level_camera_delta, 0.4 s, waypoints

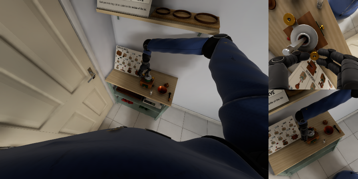R 106 794 673, -1 100 0, -87 -1 -50, 20, tips 0 -21 158, 15 22 159, -15 20 159. Base. Camera 930, 0 86 52, 100 0 0

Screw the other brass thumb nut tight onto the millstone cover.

R498500500500403500499t500501500i500500500m500501500 B500500500
